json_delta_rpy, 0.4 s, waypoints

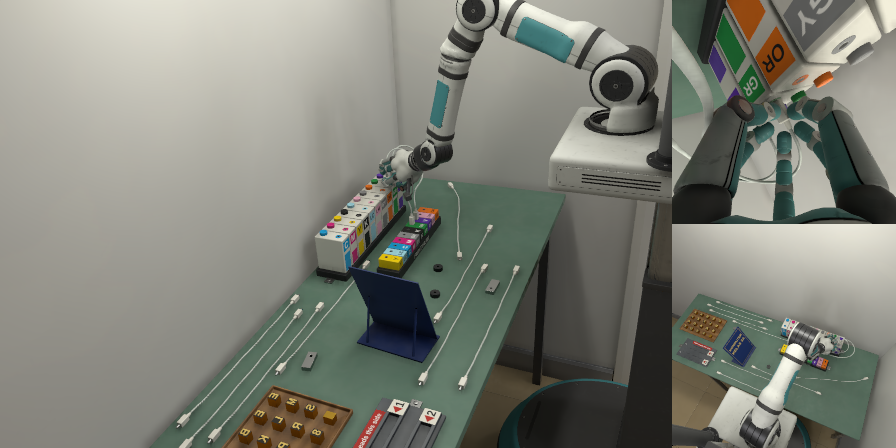R 706 -141 957, 76 -36 -54, 51 -20 84, 24, tips 0 -19 146, 18 -6 146, 11 17 147, -12 17 147, -18 -6 145. Base. Camera -80 1467 1775, 46 -75 -48, -87 -48 -10

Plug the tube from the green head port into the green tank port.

{"arm": {"position": {"x": -12.1, "y": 5.2, "z": 9.2}, "rotation": {"roll": 0.0, "pitch": -0.1, "yaw": 0.0}, "grip": 0.16, "thumb": {"thumb_x": 0.0, "thumb_y": -2.1, "thumb_z": 0.3}, "index": {"index_x": 1.4, "index_y": -0.1, "index_z": 0.9}, "middle": {"middle_x": 1.5, "middle_y": 0.1, "middle_z": -0.3}, "ring": {"ring_x": -1.3, "ring_y": 0.3, "ring_z": 0.2}, "little": {"little_x": -1.7, "little_y": -0.8, "little_z": 1.7}}, "base": {"forward": -0.1, "left": 0.0, "turn_left": 0.0}}
